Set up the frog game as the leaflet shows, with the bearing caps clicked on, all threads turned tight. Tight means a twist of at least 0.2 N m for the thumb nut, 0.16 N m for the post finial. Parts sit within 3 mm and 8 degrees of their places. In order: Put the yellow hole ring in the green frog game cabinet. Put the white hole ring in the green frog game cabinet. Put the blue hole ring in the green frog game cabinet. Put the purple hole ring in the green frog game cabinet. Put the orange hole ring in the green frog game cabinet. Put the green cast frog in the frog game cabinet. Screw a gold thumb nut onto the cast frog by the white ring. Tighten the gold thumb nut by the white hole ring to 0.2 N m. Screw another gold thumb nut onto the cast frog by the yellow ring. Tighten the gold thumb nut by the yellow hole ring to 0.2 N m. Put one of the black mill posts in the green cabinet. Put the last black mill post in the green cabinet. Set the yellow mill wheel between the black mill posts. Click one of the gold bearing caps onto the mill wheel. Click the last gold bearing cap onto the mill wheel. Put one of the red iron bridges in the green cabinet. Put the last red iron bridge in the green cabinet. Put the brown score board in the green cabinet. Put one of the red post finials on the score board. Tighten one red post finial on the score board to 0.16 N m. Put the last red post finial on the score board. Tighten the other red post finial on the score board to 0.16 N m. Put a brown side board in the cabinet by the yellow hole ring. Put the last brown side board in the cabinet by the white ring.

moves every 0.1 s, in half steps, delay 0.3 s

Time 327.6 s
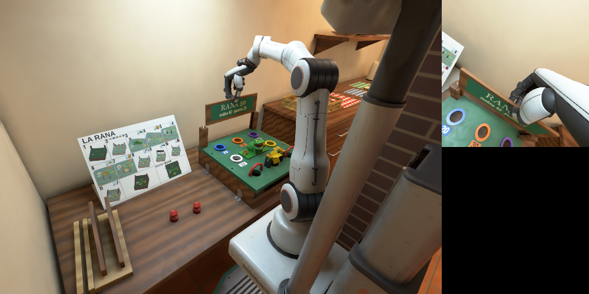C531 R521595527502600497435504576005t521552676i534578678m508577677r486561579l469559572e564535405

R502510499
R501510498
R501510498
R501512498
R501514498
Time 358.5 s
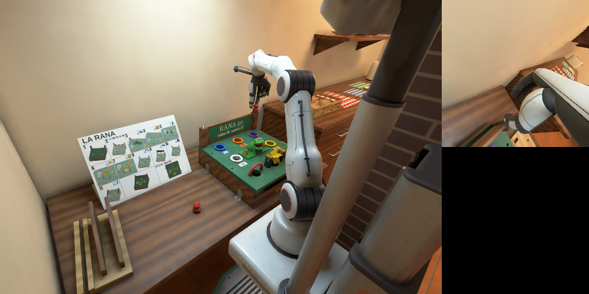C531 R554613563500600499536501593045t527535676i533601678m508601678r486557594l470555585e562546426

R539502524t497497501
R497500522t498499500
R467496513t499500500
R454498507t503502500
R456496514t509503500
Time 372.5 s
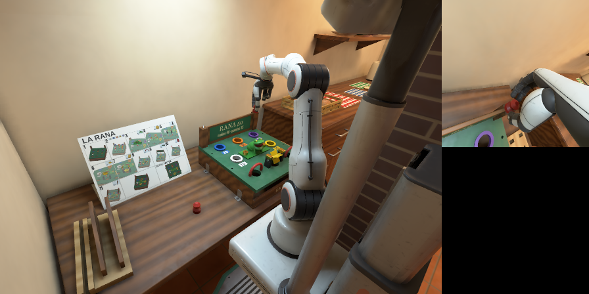C531 R557615555500600500511500599041t517539675i533601678m508601678r486557594l470555585e566541419

Rt500504500i500496500m500495500
Rt500503500i500496500m500495500
Rt500503500i500496500m500495500
Rt500503500i500496500m501495500
Rt500503500i500496500m501495500
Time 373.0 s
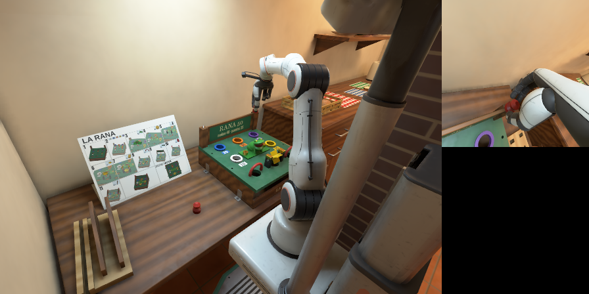C531 R557615555500600500511500599035t521539676i533597678m508595678r486557594l470555585e566541419

Rt500503500i500496500m500495500
Rt500503500i500496500m500494500
Rt500499500i500495500m500499499
Ri500495500
Ri500495500
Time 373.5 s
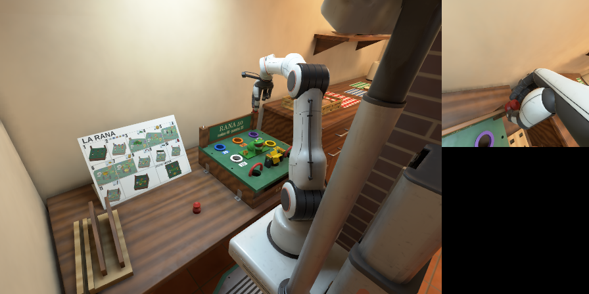C531 R557615555500600500511500599025t521543676i533591678m509588678r486557594l470555585e566541419

Ri500498500
Rt501515496i499494497m499492497r500500498l500501498
Rt503528491i498488495m499487494r500500496l501501496
Rt502525492m499487495r500500496
Rt503528491i498488496m499485494r500500496l501501496
Rt503528490i498488496m499484493r500500496l501501496
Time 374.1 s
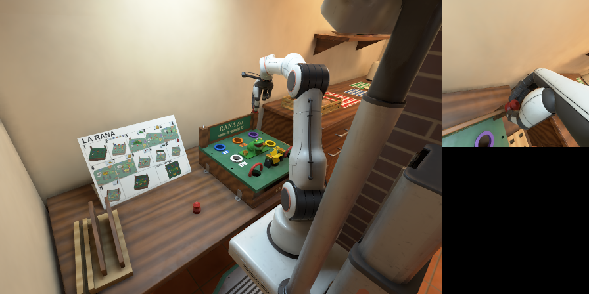C531 R557615555500600500511500599021t521544676i533585678m509587678r486557594l470555584e566541419

Rt503529490i498487496r500501496
Rt503531488i498486495m499482492r500501496l500501497
Rt504535486i497484494m499480491r500501496l500501497
Rr500501496l500501497
R501496498498512501500t505538484i496483493m499478490r500501496l500501497
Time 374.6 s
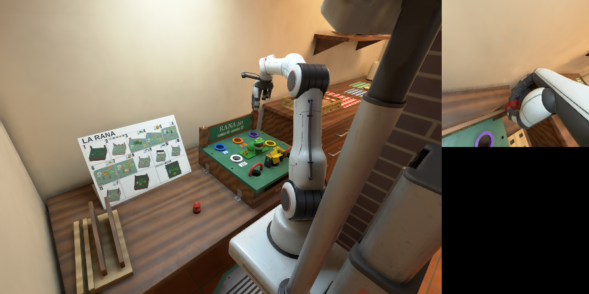C531 R557615555500600501511499599018t521546676i533583677m509587678r486557587l470557578e566541419

R501496498496534501500i497483493l500501497
R501496498498550501500r499502498l500501498
R501496496498556499500
R503496497498558499500
R503496497496556501500t510538484i496485494m499476488r500502499
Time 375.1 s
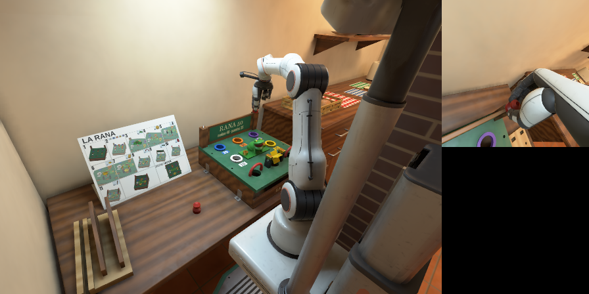C531 R557615555500600500522500597017t519547676i533582677m508588678r486558581l469559573e565541419

R503496497496552501500
R503494497496548501500
R504494495496534501500t515537485
R504494495496518501500
Rt519537485m497475488
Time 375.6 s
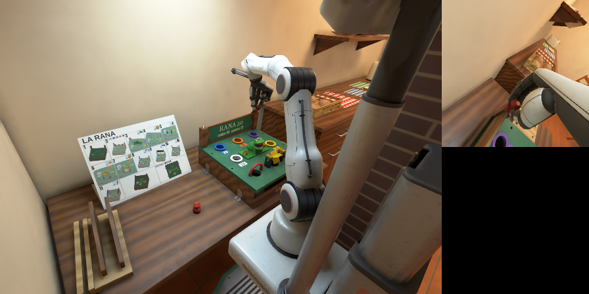C531 R557615556500600502567499574015t514548675i534581677m510589678r486561580l469559572e559546425

Rt520538485
Rt521538484m498475488
Rt511520494i498493497m500487495
R506492494t499500500i500499500m501500500
Rt499499500i500501500m501501500
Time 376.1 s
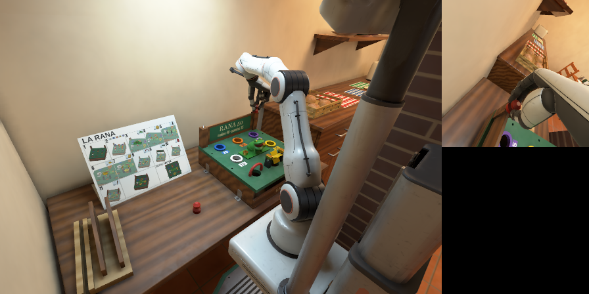C531 R556615556501600502577498564015t512548675i533580676m508588678r486561580l469559572e557549429

R504490495t499499499m501503500
R501492496t499499499i499501499m501504500
Rt500498499i499500499m500504500
R501494498t504491501i499508499m500508500r500497504l501498504
R501492496t508485502i500516500m500511500r500496505l500498504
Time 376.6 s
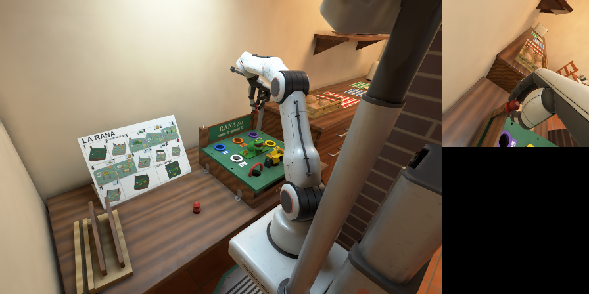C531 R557614556500600500578499562020t512545675i534585678m509589678r486561580l469559572e557549429

R499484496t508489502i499518500m500508500r500497509l501497508
R499472498i500509501r500500506l500499505
R496462493t503500500i500501501r500500504l501500505
R493458483500498500500r500500503l501500502
R482464463r500500503l501500502
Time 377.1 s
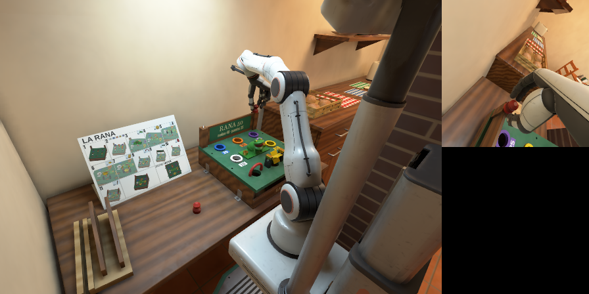C531 R557613555500600500578500562047t518532676i534600677m510601678r486557585l469557577e557549430

R471478439500496500500r500500503l500500502
R461494421r500500503l500500502
R457506409500496500500
R455520409498494499500l501499501
R455528407498494499500
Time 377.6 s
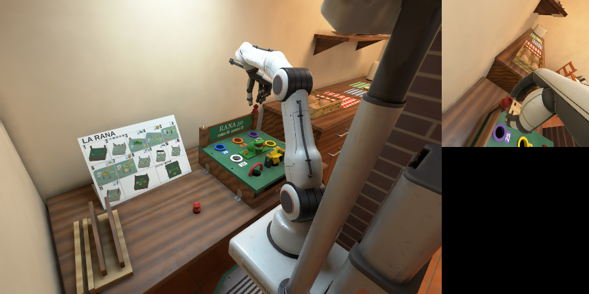C531 R553604548500600500577500564048t521532676i534601678m510602678r486558592l470556583e557544423

R455532409498496501500
R455532409498496501500
R455534409498496501500
R455534409498496501500
R455534409496494499500
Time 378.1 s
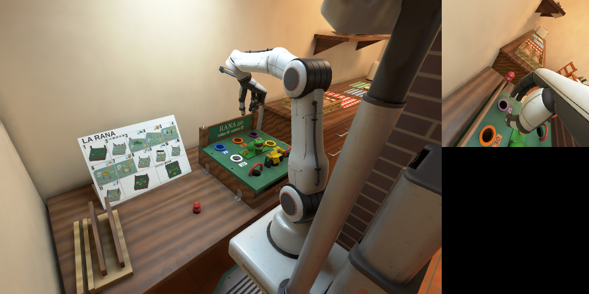C531 R541610523500600501574499567048t521532676i534601678m509602678r486557594l470555584e559535402

R456534411496494499500
R455536409498496501500
R457534409498496501500
R456534411496496501500
R456534411496496501500
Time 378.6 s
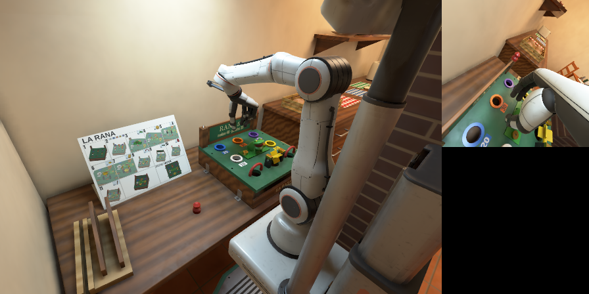C531 R528619499501600501571499570048t521532676i534601678m509602678r486557594l470555584e563531387

R454534411498494501500
R454534411498494501500
R454534411
R454536411495496503500
R454536411495494503500
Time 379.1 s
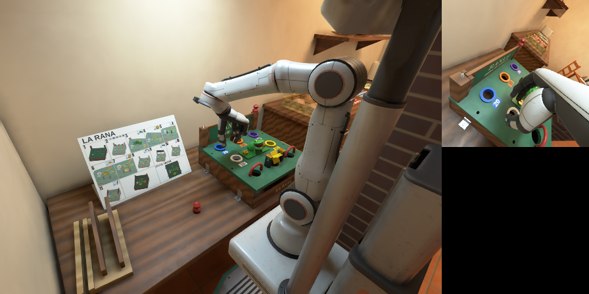C531 R515629474501600502568498573048t521532676i534601678m509602678r486557594l470555584e567531379

R454534411498494501500
R454534411498494501500
R454534411
R454534411496496501500
R454534411496494501500
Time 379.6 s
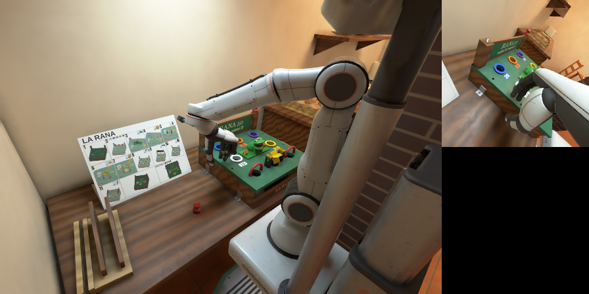C531 R503639449501600502564498576048t521532676i534601678m509602678r486557594l470555584e568531377

R454536413495494503500
R456538418495496503500
R466538433496496501500
R476536455
R486528477
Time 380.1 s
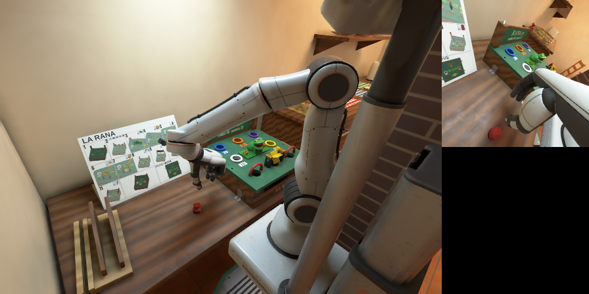C531 R490649425501600502561498579048t521532676i534601678m509602678r486557594l470555584e560531378

R492516491
R499506498
hold
hold
hold
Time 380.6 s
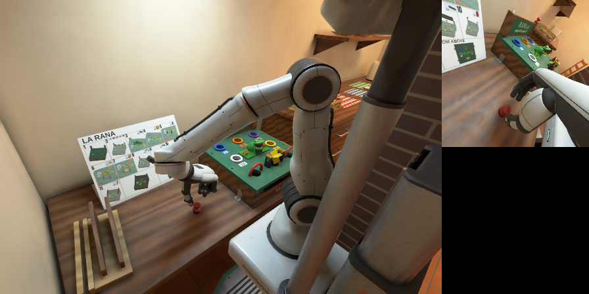C531 R484657414501600501559498580048t521532676i534601678m509602678r486557594l470555584e551532378

hold
R501500502
hold
R501500502
hold
hold
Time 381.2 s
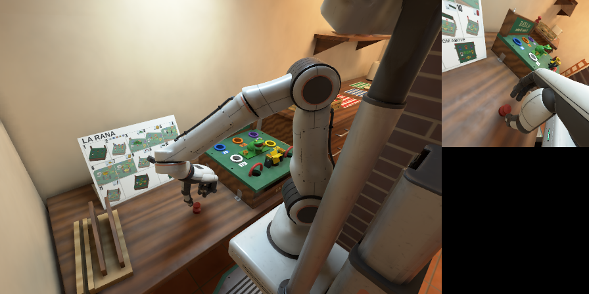C531 R484657414501600500559499580048t521532676i534601678m509602678r486557594l470555584e551532378

hold
R502502501
R502508501
R504520501
R504532501
R501538502
R501534502
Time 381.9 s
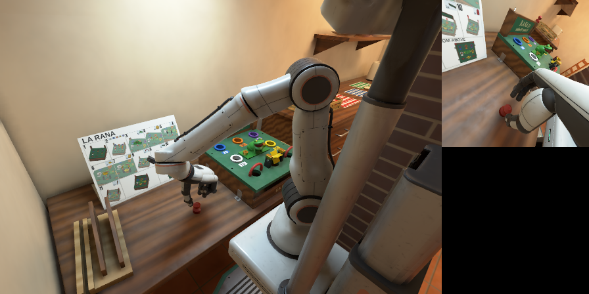C531 R484658414501600500559499580048t521532676i534601678m509602678r486557594l470555584e551532378

R502528501
R502520501
R502510501
R502504501
hold
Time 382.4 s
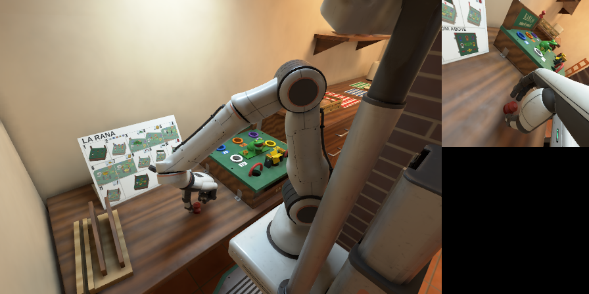C531 R484668414501600500559499580048t521532676i534601678m509602678r486557594l470555584e544534378

hold
hold
Rt500504500i500494500m499495500
hold
Ri500494500m500495500
Rt500503500i500494500m500495500
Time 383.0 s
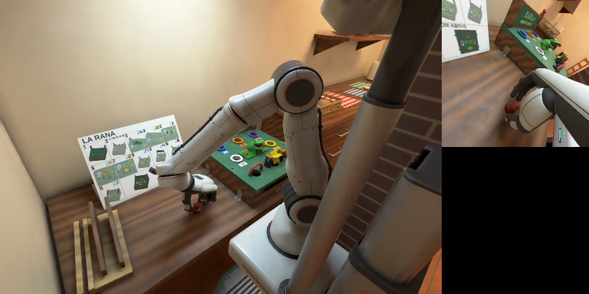C531 R484669414501600500559499581048t521532676i534601678m509602678r486557594l470555584e543534378

Rt500503500i500494500m500495500
Ri500494500m500495500
Rt500503500i500494500m500495500
Rt500503500i500494500m500495500
Rt500503500i500494500m500495500
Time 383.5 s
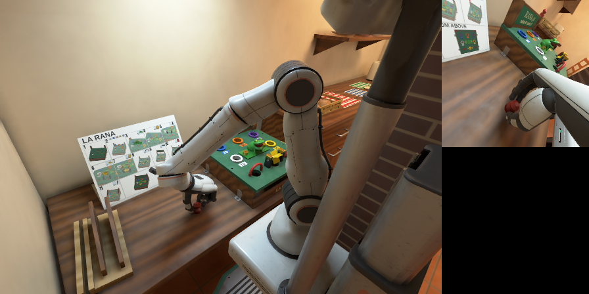C531 R484669414501600500559499580033t521538676i534591678m509593678r486557594l470555584e543534378

Rt500504500i500494500m500495500
Rt500504500i500494499m500495500
Rt500499500i500498499m500495500
Rt500504499i499497499m500498499
Rt501514496i498493498m500495497r500500497l500501497
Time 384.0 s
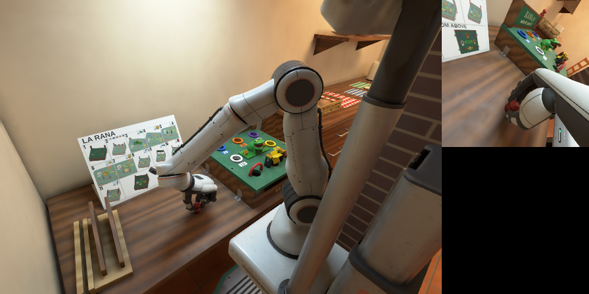C531 R484669414501600500559499580021t521541676i534582679m509585678r486557594l470555584e543534378

Rt502524493i498489496m499492495r500500496l501500496
Rt503525493i498488496m499490495r500500496l501501496
Rm499488495r500500496l501501496
Rr500500496
Rm500487494r500501496l500501497
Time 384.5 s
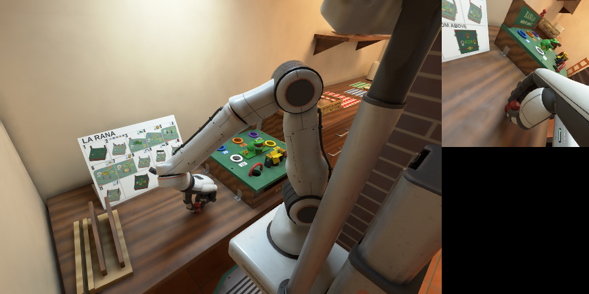C531 R484669414501600500559499580016t521544676i534580678m509584678r486557590l470556581e543534378

Ri497488496r500501496l500501497
hold
R502498501r499501496l500501497
R501494502
R503482511i497488495r499501497l500501497
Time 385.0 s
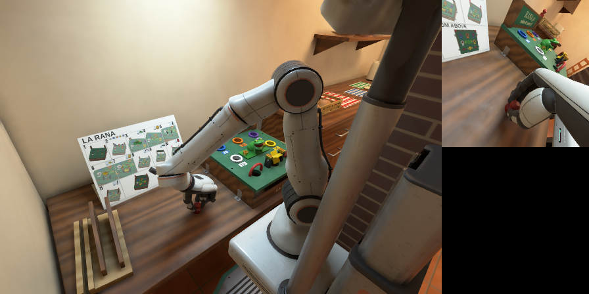C531 R484669414501600500559499580016t521545676i534580678m509585678r486558585l470558576e543534378

R501464523500498500500
R502450542500494500500r500502498
R502440563501494498500
R501434578503494497500
R500432584503492497500
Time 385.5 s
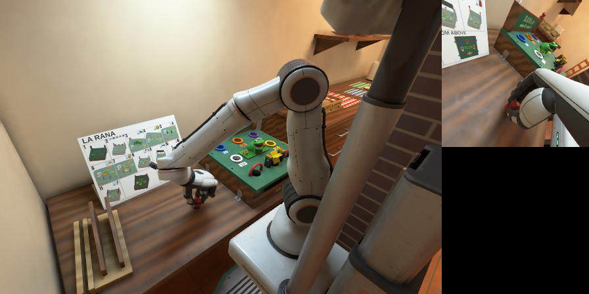C531 R484664418501600500558499581016t521545676i534580678m509585678r486559580l469559573e546534379

R501432586503492497500
R502432589505494497500
R501432586505494497500
R501432586505492497500
R500430588505492497500
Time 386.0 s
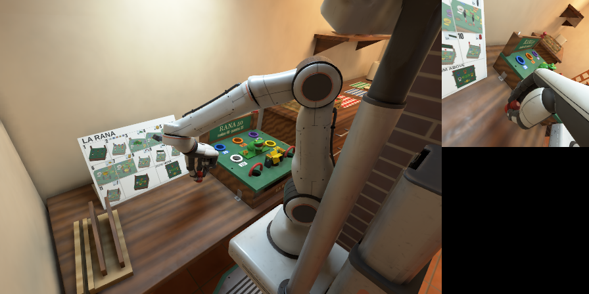C531 R485646440503600501552498585016t521545676i534580678m509585678r486560580l469559572e555532381

R501432586504492499500
R499432585504492499500
R501432586505492497500
R501434586505492497500
R501436586505492497500
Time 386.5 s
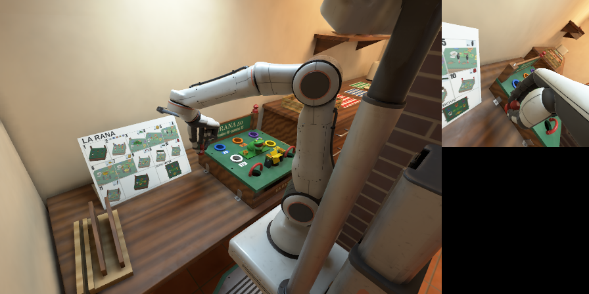C531 R485627464504600502546496589016t521545676i534580678m509585678r486560580l469559572e557532383

R500444588505492497500m499486493r500501499
R500456588504492499500
R501474573504494499500
R501494551504496499500
R500506527
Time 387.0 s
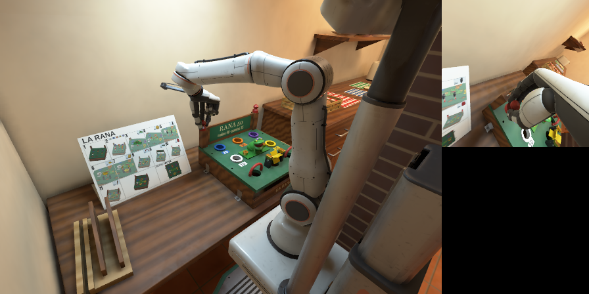C531 R485610488507600505539493592016t521545676i534580678m509584678r486561579l469559572e553533389

R500508508
R502506501
hold
hold
R501498498
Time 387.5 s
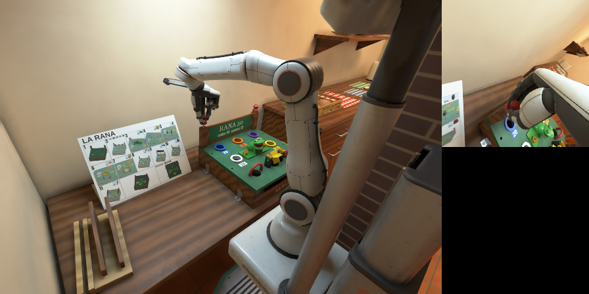C531 R485610498507600506536492593016t521545676i534580678m509584678r486561579l469559572e550534394

hold
hold
hold
R503498497
hold
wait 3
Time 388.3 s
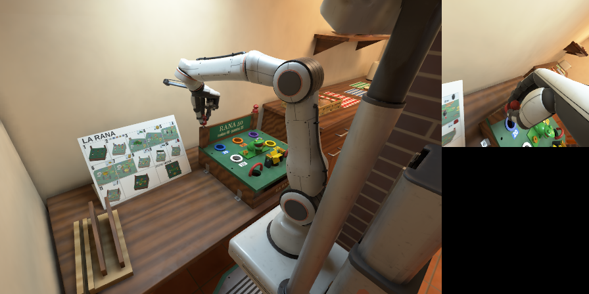C531 R485610498507600507536491593016t521545676i534580678m509584678r486561579l469559572e550534393

hold
Ri498489496m499485492
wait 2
R502500501498500499500
R500502500499498498500
R500506500
R502510499500500500500
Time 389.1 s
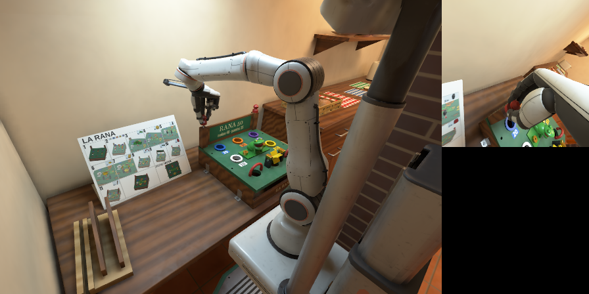C531 R485610498507600507536491593015t521545676i534579678m508584678r486561579l469559572e550534394

R502514499
R502514499
R502508499
R502504499500502500500
R502500499500514500500
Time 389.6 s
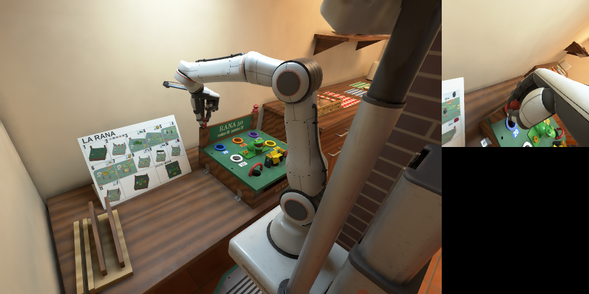C531 R485613498508599506536492593015t521545676i534579678m508584678r486561579l469559572e549535394

R502500499500526500500
R502500501500530500500
R502500501500532500500
R502498501500528500500
R502496501498522499500
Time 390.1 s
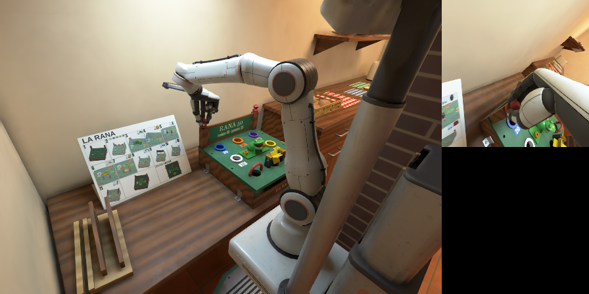C531 R485614498509599505545491589015t521545676i534579678m508584678r486561579l469559572e546536396

R502492499498516499500
R502490499500508500500
hold
hold
R501494498t502511497i499495498m500492496
